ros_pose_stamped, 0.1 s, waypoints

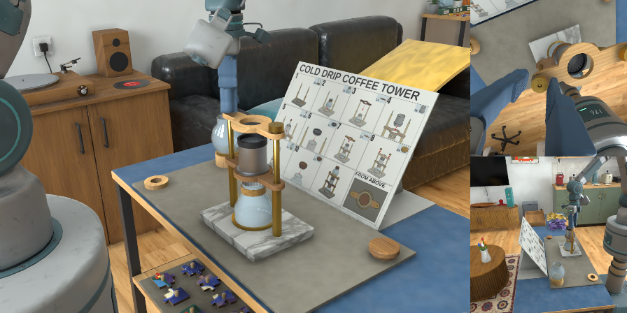R 487 161 261, -5 -6 -100, -53 -84 7, 35. Base. Camera 44 -644 542, 45 80 -39, 86 -50 -4
pose: {position: {x: 0.4872, y: 0.1609, z: 0.2612}, orientation: {x: 0.960, y: -0.276, z: -0.014, w: 0.035}}
gripper: {position: 0.0348}
base: {forward: 0.0000, left: 0.0000, turn_left: 0.000}

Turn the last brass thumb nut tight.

pose: {position: {x: 0.4961, y: 0.1605, z: 0.2614}, orientation: {x: 0.998, y: 0.052, z: 0.002, w: 0.044}}
gripper: {position: 0.0198}
base: {forward: 0.0004, left: 0.0009, turn_left: 0.000}
